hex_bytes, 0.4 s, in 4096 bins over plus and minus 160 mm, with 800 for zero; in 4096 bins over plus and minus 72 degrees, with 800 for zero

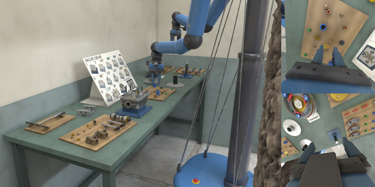R 283 220 2035, 0 100 0, 60 0 80, 94. L 99 408 1565, 0 100 -1, -96 0 27, 31. Base. Camera 484, 0 30 95, 100 0 0

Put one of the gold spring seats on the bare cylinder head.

80080080080080080000073E79D98B80B80685DAB0800800800
